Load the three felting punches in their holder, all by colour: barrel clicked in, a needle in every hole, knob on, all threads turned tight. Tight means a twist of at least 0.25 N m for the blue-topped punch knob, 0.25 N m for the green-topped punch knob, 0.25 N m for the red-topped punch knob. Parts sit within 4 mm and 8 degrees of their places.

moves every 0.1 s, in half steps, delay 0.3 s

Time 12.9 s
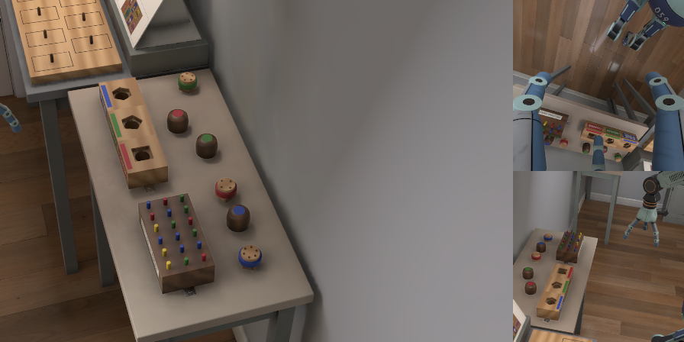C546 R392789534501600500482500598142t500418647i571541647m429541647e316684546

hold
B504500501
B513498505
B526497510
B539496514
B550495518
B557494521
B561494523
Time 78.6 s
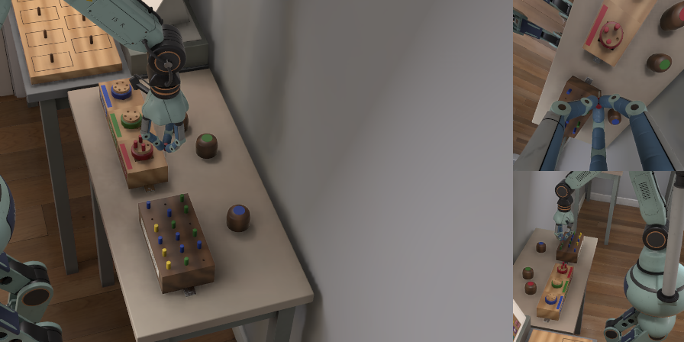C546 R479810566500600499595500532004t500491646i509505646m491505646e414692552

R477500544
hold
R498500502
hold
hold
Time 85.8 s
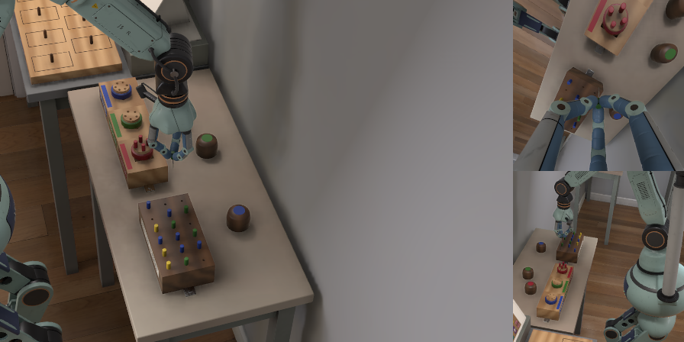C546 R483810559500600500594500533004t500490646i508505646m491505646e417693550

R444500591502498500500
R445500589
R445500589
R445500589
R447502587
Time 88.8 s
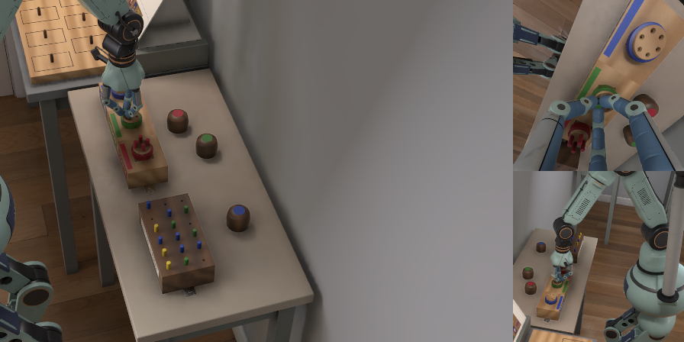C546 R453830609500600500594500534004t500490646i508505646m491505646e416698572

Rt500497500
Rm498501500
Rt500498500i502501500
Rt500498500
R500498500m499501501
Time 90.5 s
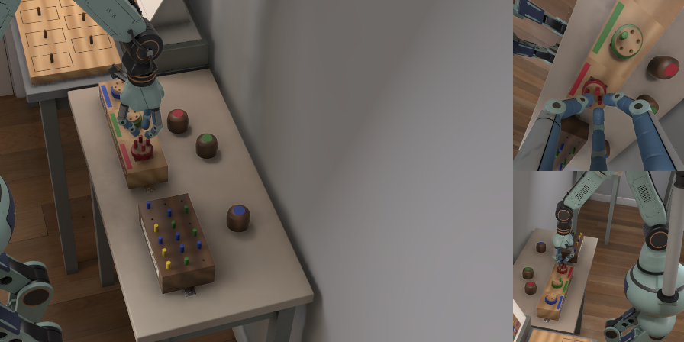C546 R467824585500600500594500535015t500484647i514508647m487508647e417695560

R551502415500498500500
R551502417
R551502415
R549504419
R539520432
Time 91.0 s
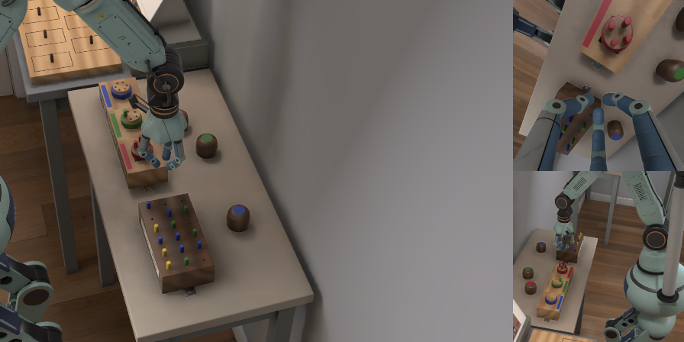C546 R481824561500600501593500536015t500484647i514508647m487508647e423697552

R529536451
R517540476
R505536492
R500526500
R498518502
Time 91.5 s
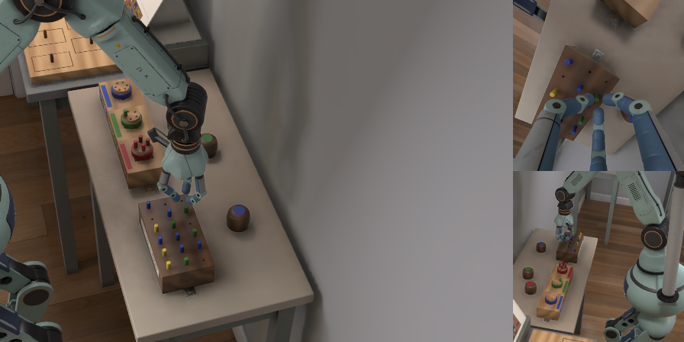C546 R492828541500600501593500536015t500484647i514508647m487508647e433703545

hold
hold
R500500500
hold
Rt500506500i495497500m505497500
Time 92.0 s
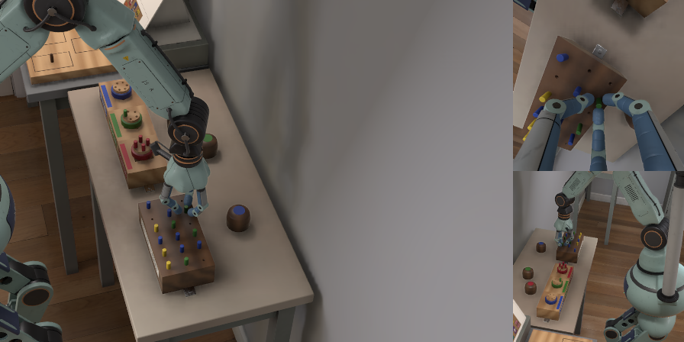C546 R493835540500600500593500536015t500484647i514508647m487508647e436706544

hold
Rt500506500i495497500m505497500
Rt500506499i495497499m505497499
Rt500503498i496497498m504498498
Rt500506496i492495495m508495495
Rt500509495i488493492m512493492
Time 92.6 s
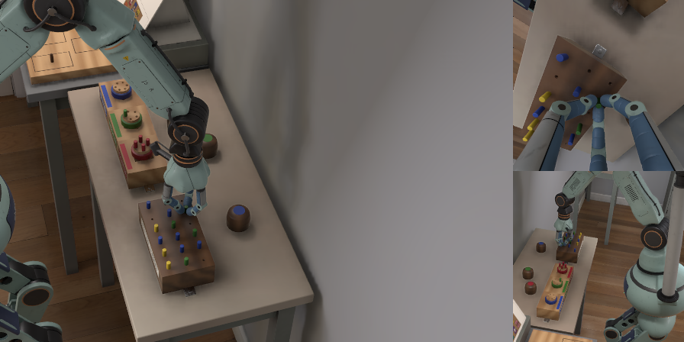C546 R493835540500600500593500536006t500489648i510506648m490506647e436706544

Rt500509495
hold
R500492500500498500500
R500482500
R500466500
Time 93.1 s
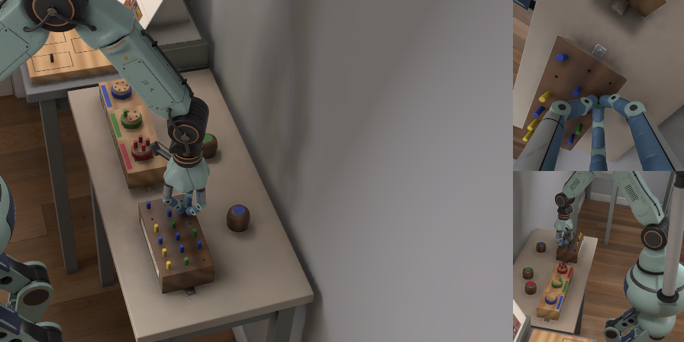C546 R493835540500600500593500536003t500490646i509505647m492505646e436706544

R500452500
R500438500
R498430504
R485428525
R473432549500498500500
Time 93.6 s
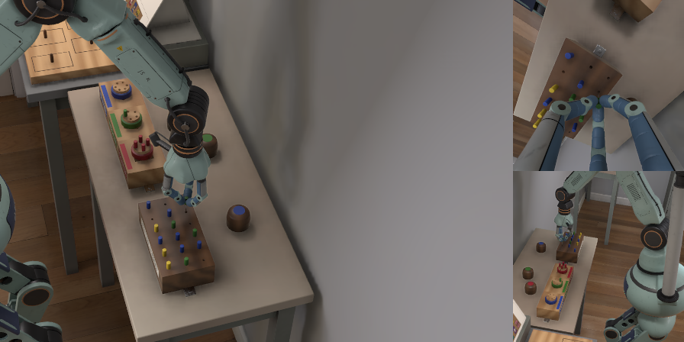C546 R493826540500600500593500537003t500490646i509505647m492505646e432703544

R458458574
R448484591500496502500
R446498597500496502500
R446500597
R446500597500496500500
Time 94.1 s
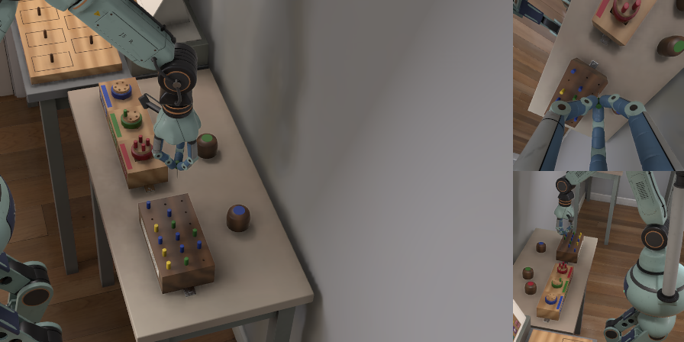C546 R486810553501600500593499538003t500490646i509505647m492505646e419694548

R446500597
R446502599502496500500
R446500599
R446500599502498502500
R446500595502496502500
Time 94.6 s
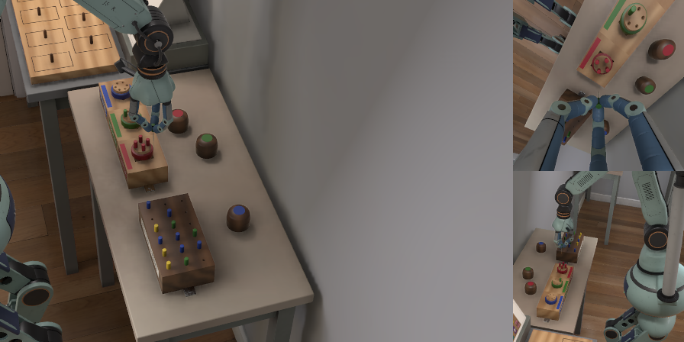C546 R471810580501600499591500541003t500490646i509505647m492505646e411691555

R456500580
R468500559502498500500
R483502532
hold
hold
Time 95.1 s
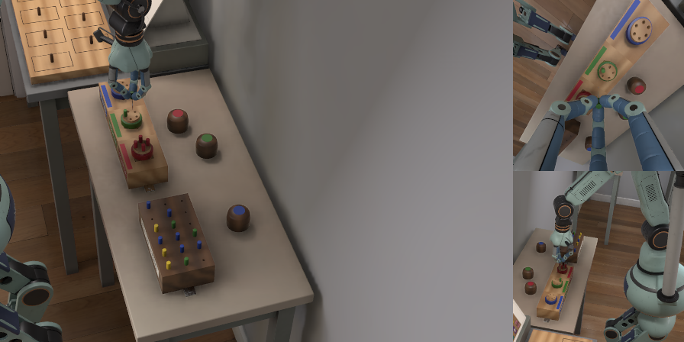C546 R457810604500600499590500543003t500490646i509505647m492505646e407691562

hold
R502512502
R502524502
R502530502
R502530500
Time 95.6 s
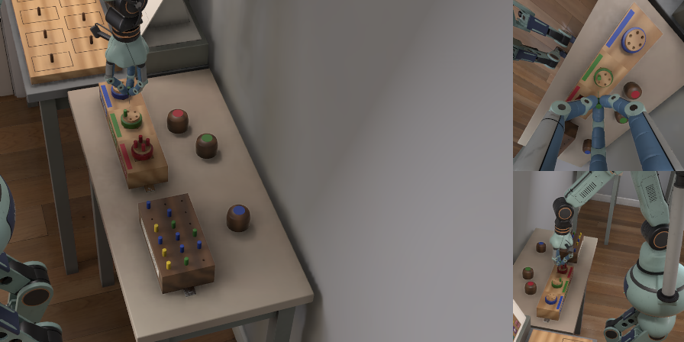C546 R456811607500600500590500543003t500490646i509505647m492505646e407691563

R500528500
R500528500
R500532500
R498536498
R500536500
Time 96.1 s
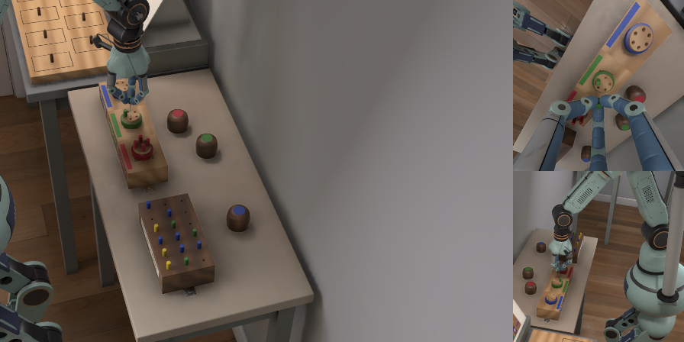C546 R456819607500600500590500543003t500490646i509505647m492505646e411693566

R500536500
R498528500
R498520500
hold
R500502500
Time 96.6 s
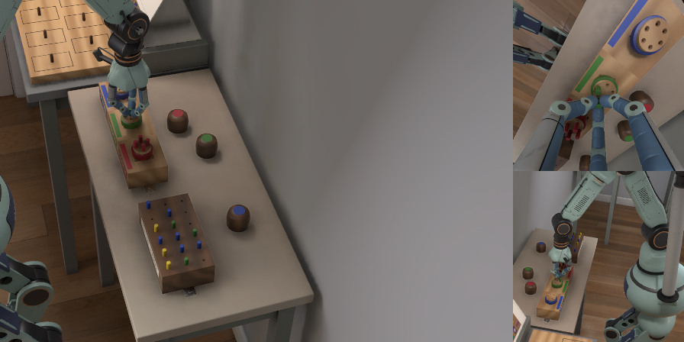C546 R456828607500600500590500543003t500490646i509505647m492505646e416697570

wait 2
Rt500504498i494497497m506497497
Rt500500501i499500500m501500500
Rt500498500i502501500m498501500
Rt500496500i503502500m497502500
Rt500496499i504502499m496502499
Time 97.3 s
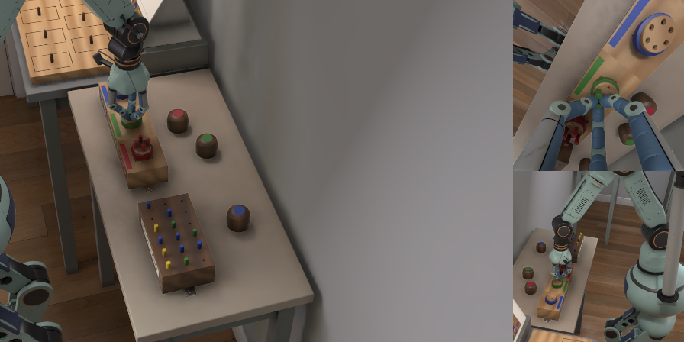C546 R456830607500600500590500543004t500490646i509505647m491505646e417698572

hold
hold
Rt500499500
R500492500
R500478500
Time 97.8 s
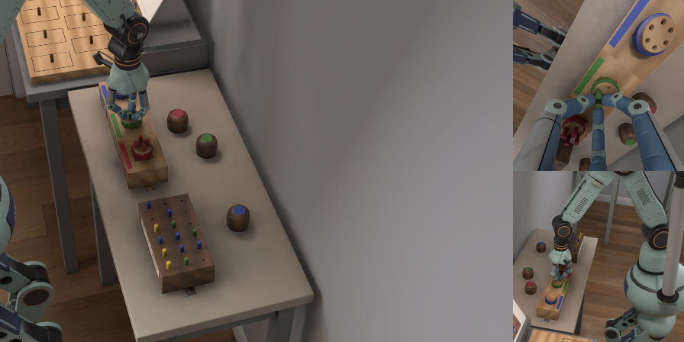C546 R456830607500600500590500543013t500485646i513507646m487507646e417698572

R508470485
R523474456500502500500
R537484431500504500500
R545492418500506500500
R545498410500506500500
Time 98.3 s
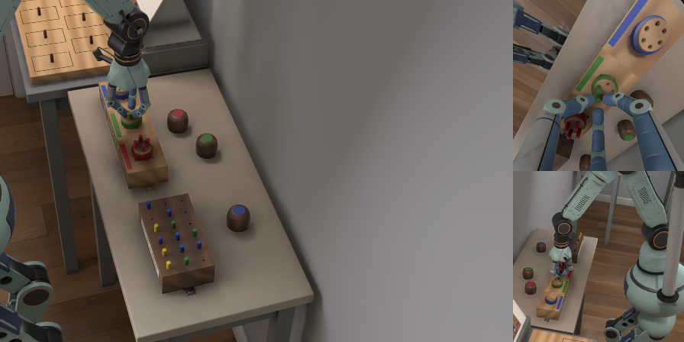C546 R457826606500600500590500543015t500484646i514508646m486507646e415696569

R545500410498506500500
R547500410498506500500
R547500410498506500500
R548500408500506500500
R547500410500504500500
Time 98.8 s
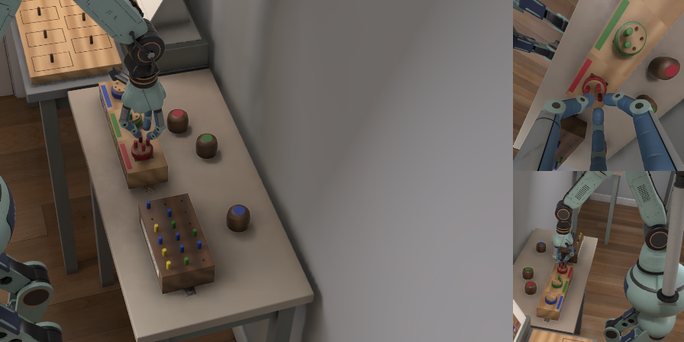C546 R468824584500600501592500539015t500484646i514508646m486507646e417695560

R547502410498504500500
R547502410498506500500
R547500412498506500500
R547500410498506498500
R545502410498506500500
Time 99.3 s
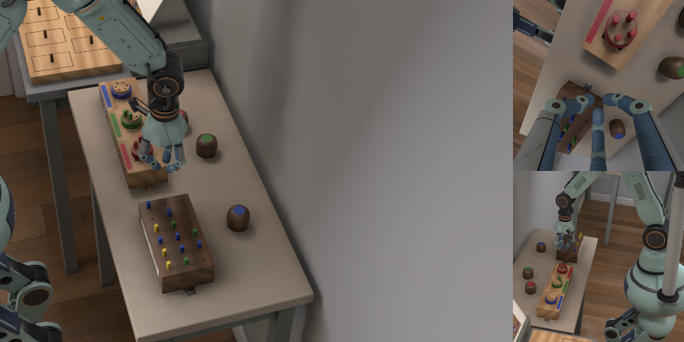C546 R481824559500600501594500535015t500484646i514508646m486507646e423697551

R548502408498506500500
R542512420498506500500
R532530439500506498500
R520540460
R510538483498502500500
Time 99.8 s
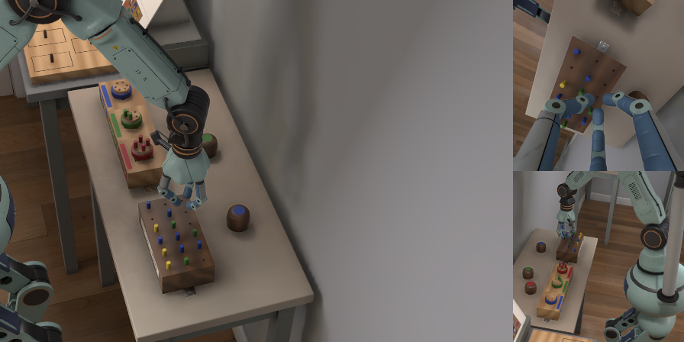C546 R494824534499600500596500529015t500484646i514508646m486507646e431702542

R502530498
R500522502
R500512502
R500506500
hold
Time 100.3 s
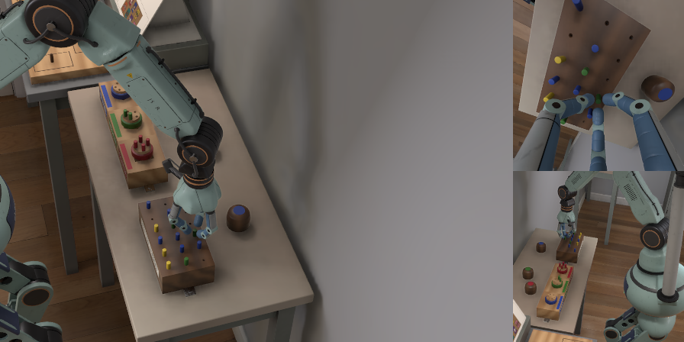C546 R499833524499600500597500526015t500484646i514508646m486507646e439709537

hold
hold
R498500502t500505500i496498500m503498500
R496500502
Rt500505500i496498500m504498500
Rt500505500i496498500m504498500
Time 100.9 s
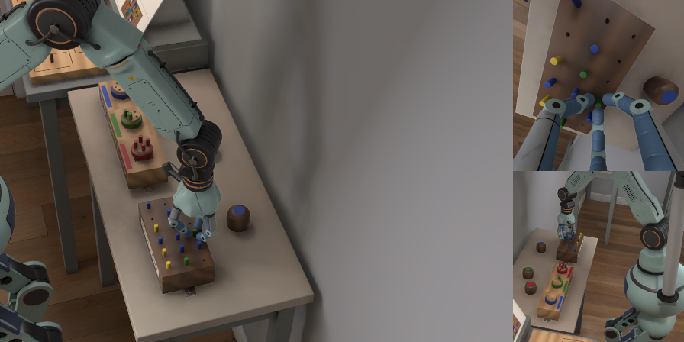C546 R499835524500600500597500526015t500484646i514508646m486507646e440709537

Rt500505500i496498500m504498500
R500498500t500501499i498499499m502499499
R500492500t500504497i494496496m506497496
R500484500t500507495i490494493m510494493
R500466500t500508495i489494493m510494493
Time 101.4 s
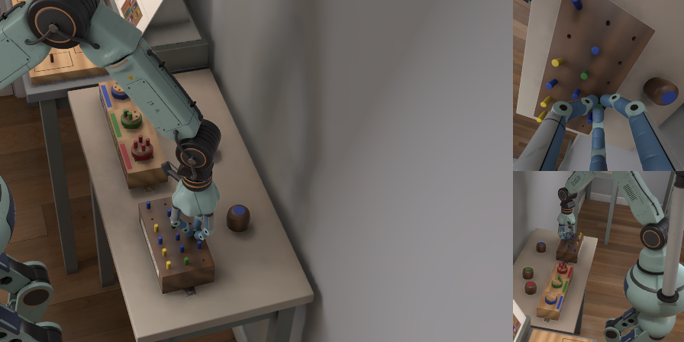C546 R498834525500600500597500526005t500491647i510506647m490506647e440709537

R500450500m510495494
R500438500t500507496i490495494
R500430504
R490428523500502500500
R477432550
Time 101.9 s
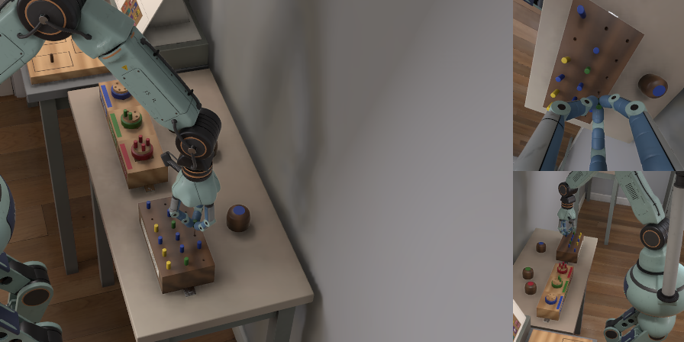C546 R498826525500600500597500526004t500491646i509505646m491505646e436706537

R464456575500504500500
R456484592
R456498600500504500500
R456500600
R454500598502504500500
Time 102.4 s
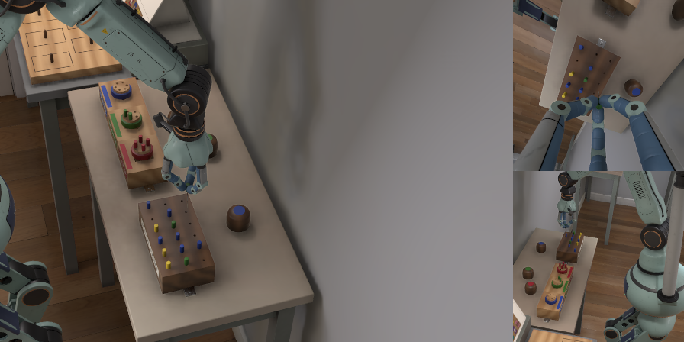C546 R492810537501600500597500524004t500491646i509505646m491505646e424696542

R454500598502504502500
R456500598
R456502598502504500500
R456500598
R454500598500504500500
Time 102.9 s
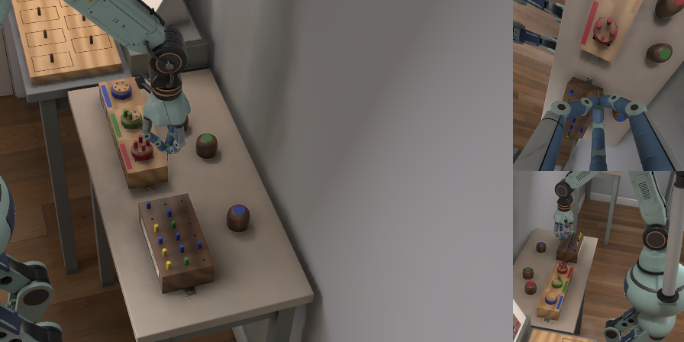C546 R480810564500600500598500521004t500491646i509505646m491505646e415692551

R454500598
R454500600502504502500
R456500598
R458500596502504500500
R464500581502504500500
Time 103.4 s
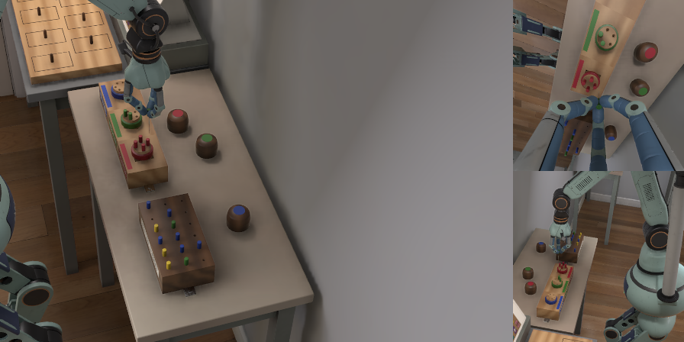C546 R467810592501600499598499518004t500491646i509505646m491505646e410691558

R474500560502504500500
R487502531
hold
R500500500
hold
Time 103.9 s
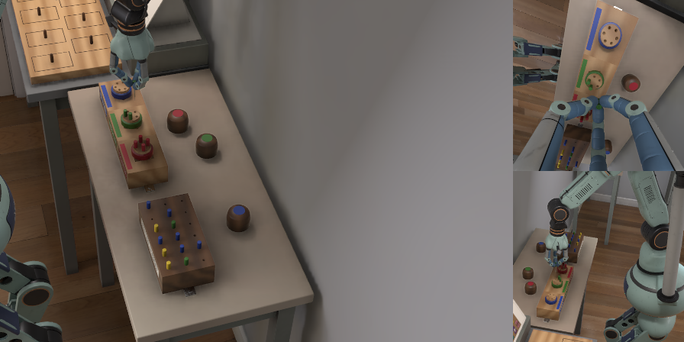C546 R458810613500600500599500514004t500491646i509505646m491505646e409693566

R500502500
R502514500
R504526500
R502530500
R500530498
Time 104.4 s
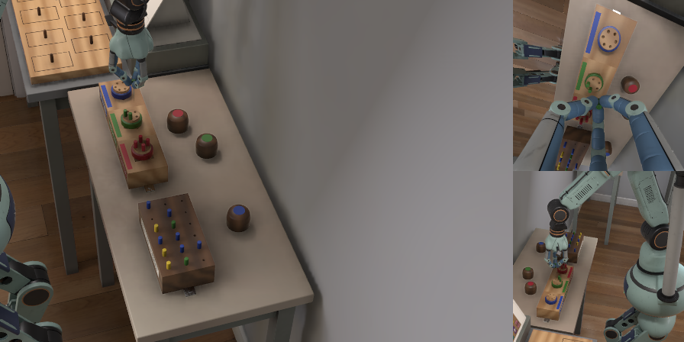C546 R458811613500600500599500514004t500491646i509505646m491505646e409693567

R500530498
R500530500
R498532500
R498534500
R498538500
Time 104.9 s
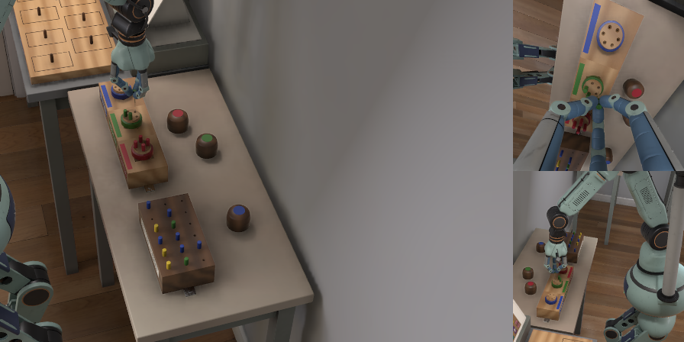C546 R458819613500600500599500514004t500491646i509505646m491505646e413695570

R500536500
R500528500
R500518500t500507497m509494495
R498510500
hold
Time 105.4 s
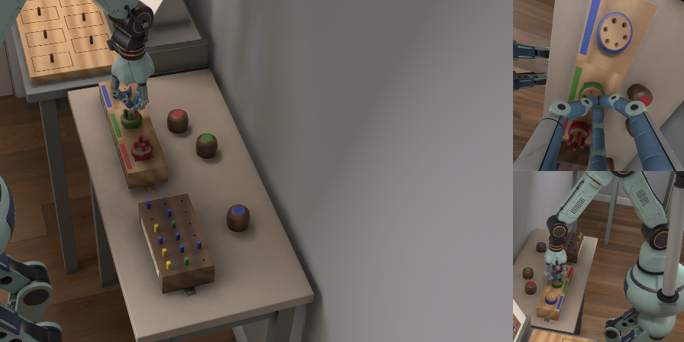C546 R458829613500600500599500514004t500491646i509505646m491505646e417699574

hold
hold
Rt500504498i495497497m505497497
Rt500500499i500499500m501500500
Rt500498500i502501500m498501500
Rt500496500i503502500m496502500
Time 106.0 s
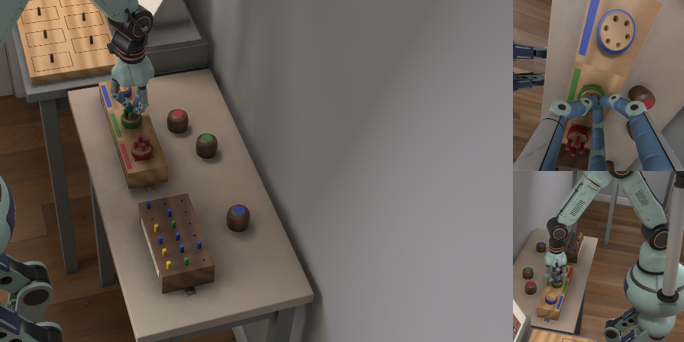C546 R458830613500600500599500514004t500491646i509505646m490505646e418700575

hold
Rt500497500m498501500
Rt500498500i502501500
Rt500498500m500501500
R500492500m500501501
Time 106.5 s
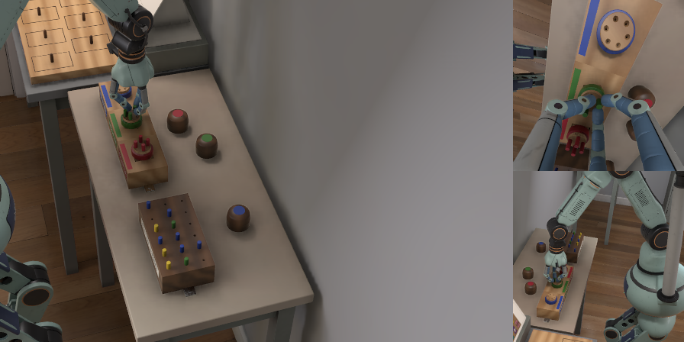C546 R458830613500600500599500514012t500486646i512507646m486507646e418700575

R502478500i501501501
R508470483
R517472449
R526480420
R534490403
R537498397
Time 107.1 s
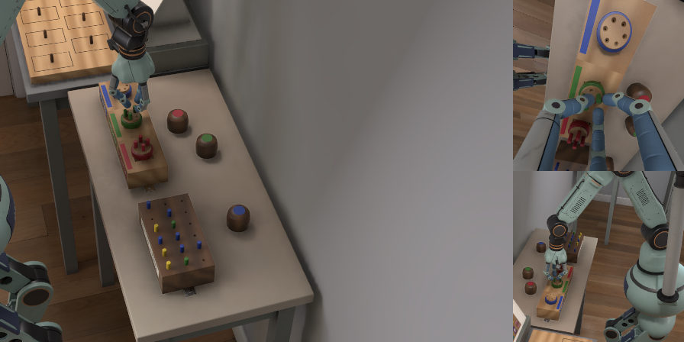C546 R459826612500600500599500514015t500484646i514508647m486508647e417698572

R537500397
R535500395
R537500397
R537500397
R537502393
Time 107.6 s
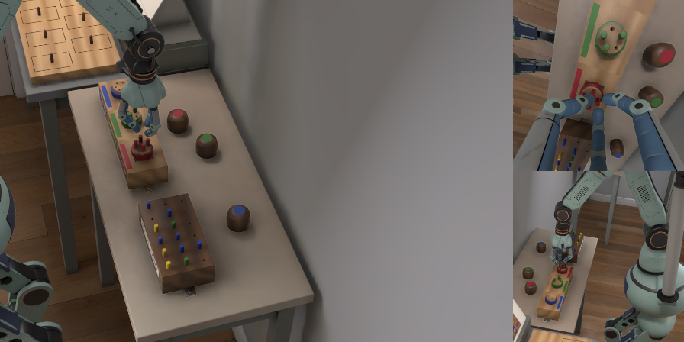C546 R467824586500600501599500514016t500484646i514508647m486508647e417695561

R537502395
R537500397498502500500
R537500395
R537500395
R539500395500500500500
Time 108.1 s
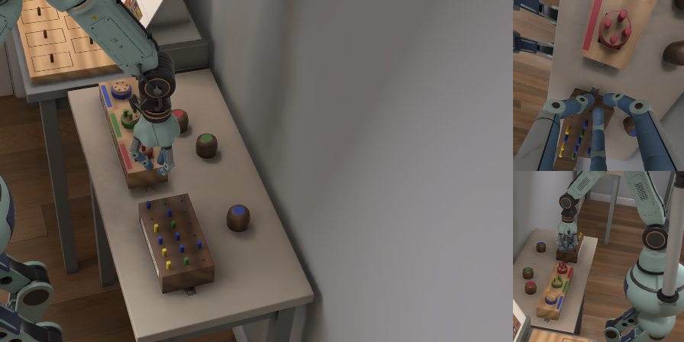C546 R477824558500600501599500514015t500484646i514508647m486508647e421695551

R539502395
R537502397498500500500
R537500395
R534512407
R528532422
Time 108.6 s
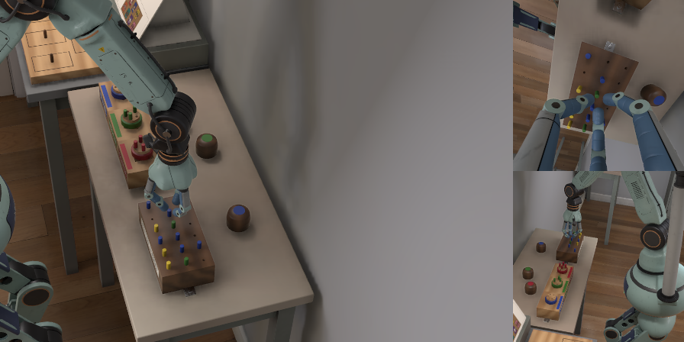C546 R487824529500600501599500513015t500484646i514508647m486508647e428699540

R517542451
R508538481
R502530496
R500522502
R498514502
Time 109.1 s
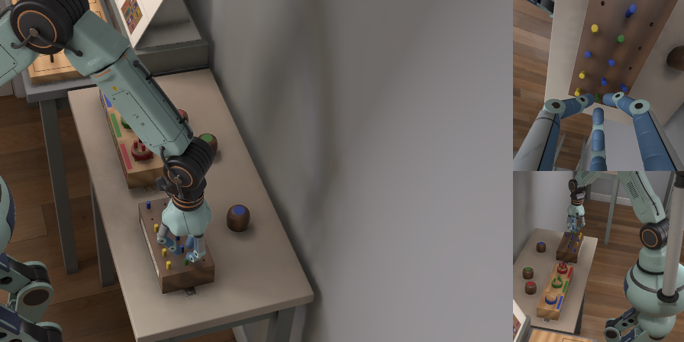C546 R495829506500600501599500513015t500484646i514508647m486508647e436707529

hold
hold
hold
Rt500504501i495497500m505497500
R500498500
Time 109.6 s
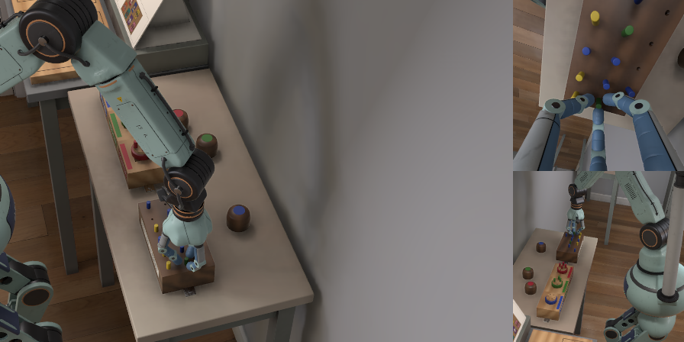C546 R495835505500600500599500513015t500484646i514508647m486508647e439710528

Rt500505500i495497499m505497499
Rt500506500i495497500m505497500
Rt500501499i498499499m502499499
Rt500504497i494496496m506497496
R500494500t500507495i490494493m510494493
R500482500t500509495i488493493m512494493
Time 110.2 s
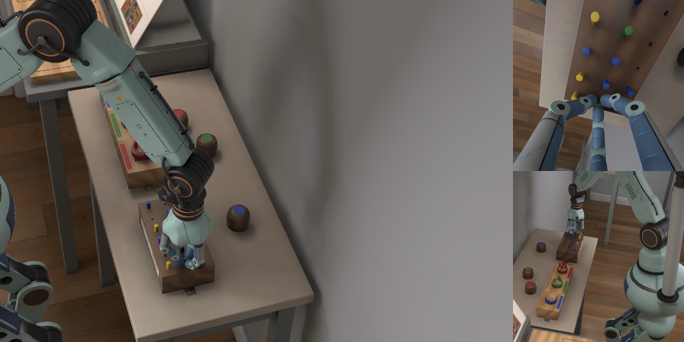C546 R495834505500600500599500513006t500489647i510506647m491505647e439709528

R500466500i489494494m511494494
R500452500t500508496
R500438500
R498430504
R492430523
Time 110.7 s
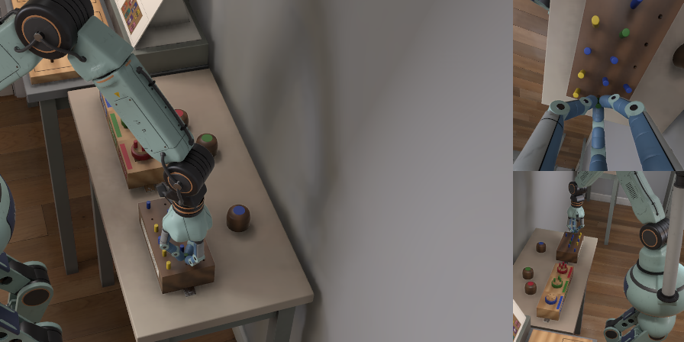C546 R495830505500600500599500513004t500489646i509505646m492505646e437707528

R483434549
R472458574
R465484589
R462498595
R462500595
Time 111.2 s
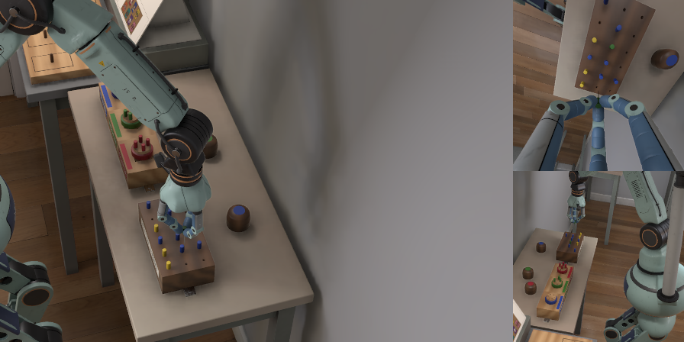C546 R493812511500600500599500513004t500489646i509505646m492504646e427699534

R462500599
R462500599
R462500597
R462500597
R464500595
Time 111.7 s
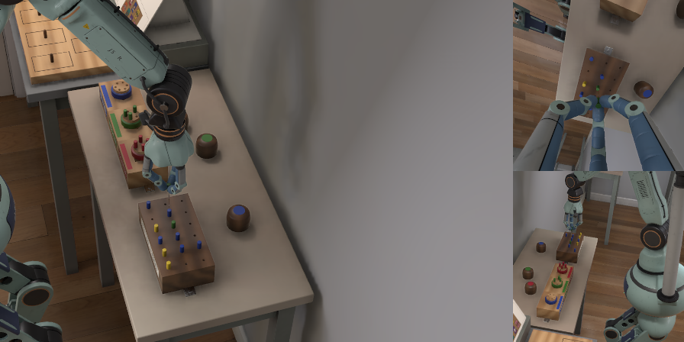C546 R483810536500600500599500513004t500489646i509505646m492504646e417692544

R464500595
R462500597
R462500597
R464498597
R464500595
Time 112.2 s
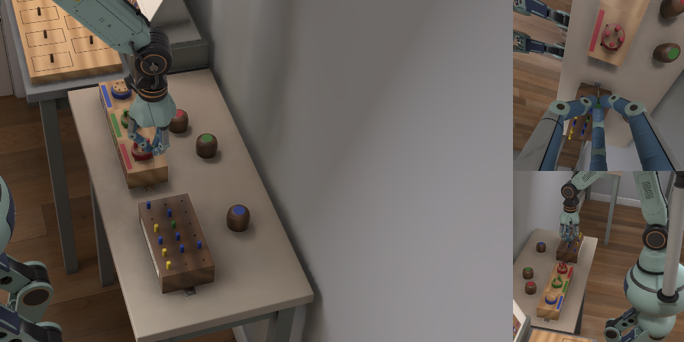C546 R473810563500600500599500513004t500489646i509505646m492504646e410690551

R464500595500498500500
R464500597
R464500595502500500500
R465500591
R472500576
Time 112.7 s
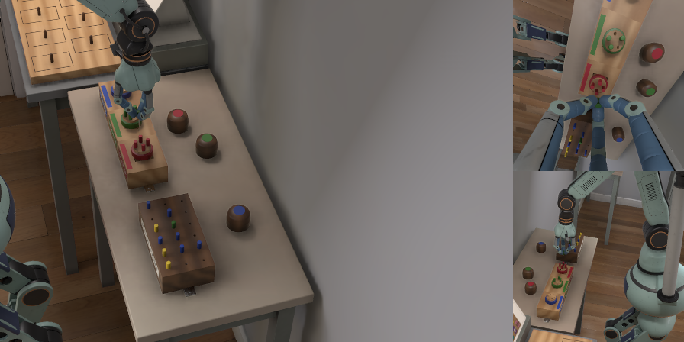C546 R463810590500600499599500514004t500489646i509505646m492504646e407690558

R478500556
R489500531
hold
R500500500
hold
